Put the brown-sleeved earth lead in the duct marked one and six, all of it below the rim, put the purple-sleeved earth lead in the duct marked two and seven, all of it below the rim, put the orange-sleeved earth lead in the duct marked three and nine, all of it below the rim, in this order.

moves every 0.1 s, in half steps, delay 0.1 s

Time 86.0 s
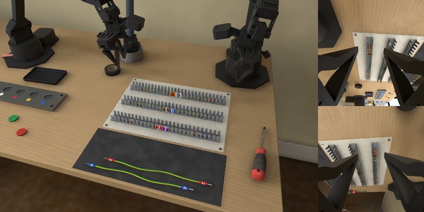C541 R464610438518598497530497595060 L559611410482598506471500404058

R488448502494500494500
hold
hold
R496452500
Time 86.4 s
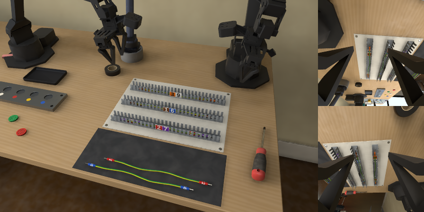C541 R463609438517598497530497595066 L561610410481598506471500404066

hold
hold
hold
hold
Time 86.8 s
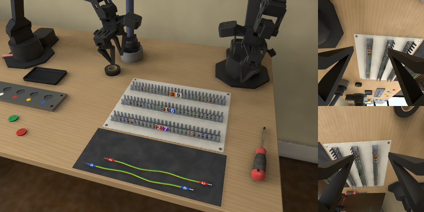C541 R463609438517598497530497595066 L561610410481598506471500404066

hold
hold
hold
hold
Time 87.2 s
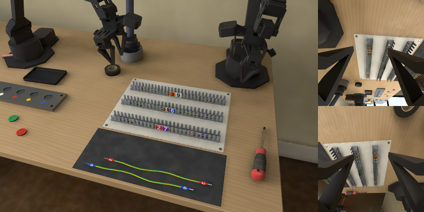C541 R463609438517598497530497595066 L561610410481598506471500404066

done
